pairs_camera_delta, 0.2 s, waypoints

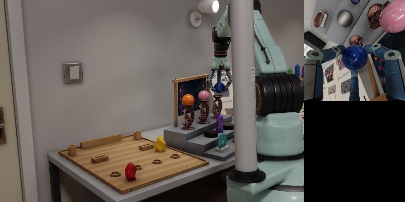R 324 -62 1593, 2 97 22, -79 -12 60, 46, tips 0 -30 146, 26 16 146, -27 16 146. Base. Camera 469, -2 -98 -18

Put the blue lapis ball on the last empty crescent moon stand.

position x=+0 y=+1 z=+28 rotation rx=+0.7 ry=+0.1 rz=+0.1 grip=-15 thumb thumb_x=+0 thumb_y=+22 thumb_z=-9 index index_x=-28 index_y=-17 index_z=-14 middle middle_x=+29 middle_y=-17 middle_z=-15 | base forward=+0 left=+0 turn_left=+0.0
